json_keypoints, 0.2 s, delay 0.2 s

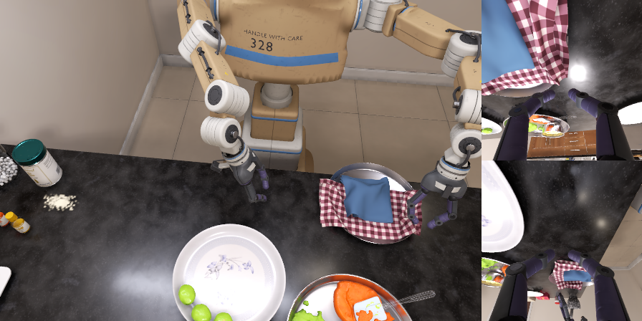R 553 -16 90, 4 44 -90, -99 11 1, 21, tips 0 -19 146, 0 18 147. L 589 388 78, 38 -8 -92, 20 98 0, 20, tips 0 19 146, 0 -18 146. Camera 1024 -19 867, -58 -7 -81, -11 99 0
{"right": {"points": [548.1, -69.0, 197.8, 573.2, -18.3, 90.0, 532.9, -14.0, 90.3], "thumb": [0.0, -18.9, 146.0], "index": [0.0, 18.2, 146.6]}, "left": {"points": [543.8, 397.7, 188.9, 592.8, 407.8, 78.0, 584.8, 368.4, 78.1], "thumb": [0.0, 18.5, 145.7], "index": [0.0, -18.3, 146.2]}}

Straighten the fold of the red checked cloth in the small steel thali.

{"right": {"points": [548.2, -68.8, 197.7, 573.3, -18.1, 89.9, 533.0, -13.8, 90.2], "index": [0.0, 18.8, 146.7]}, "left": {"points": [541.6, 415.8, 191.0, 594.0, 419.8, 81.3, 581.6, 381.2, 81.4], "index": [0.0, -18.3, 145.9]}}
